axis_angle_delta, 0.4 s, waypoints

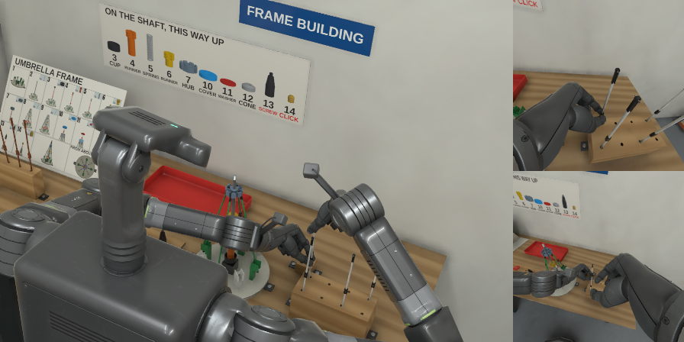R 408 -172 381, 4 50 -87, 100 -9 0, 5, tips 15 33 124, 15 61 126, 6 43 74, -10 40 66, -22 39 60. L 550 -128 145, 12 -71 -69, -99 -15 -2, 0, tips 15 -39 124, 17 -54 126, 7 -43 66, -9 -40 59, -21 -40 53. Base. Camera -572 -457 1247, 74 32 -59, 44 -90 6

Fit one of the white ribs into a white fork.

right position: 0.0 0.0 0.0; rotation: -0.32 -0.71 0.63 0.3; gripper: 0.5; thumb: 0.0 -0.1 0.0; index: 0.0 0.0 0.0; middle: 0.0 0.0 0.0; ring: 0.0 -0.1 -0.1; little: 0.0 0.0 -0.1
left position: -0.1 0.1 6.4; rotation: -0.06 -0.13 -0.99 0.8; thumb: 0.1 -0.8 -0.3; index: 0.2 0.9 -0.3; middle: 0.0 -0.1 -0.2; ring: 0.0 0.0 0.0; little: 0.0 0.0 -0.1
base: 0.0 0.0 0.0
